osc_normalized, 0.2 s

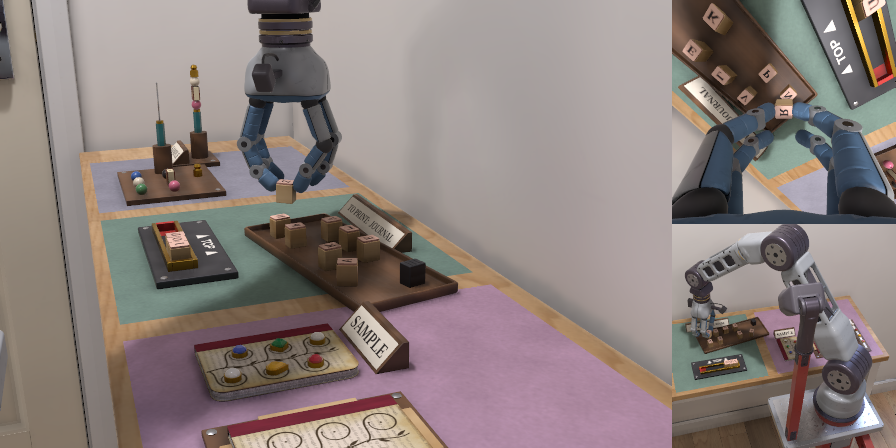R 718 379 70, 0 -1 -100, -85 53 0, 16, tips 18 -16 146, 18 16 145, -18 21 147, -18 -21 147. Camera 488 -463 288, 31 90 -30, 95 -33 -1

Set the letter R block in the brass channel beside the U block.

[-0.106, -0.050, 0.001, 0.000, -0.005, -0.658, 0.99, 0.000, 0.000, 0.000, 0.000, 0.000, 0.000, 0.000, 0.000, 0.000, 0.000, 0.000, 0.000]
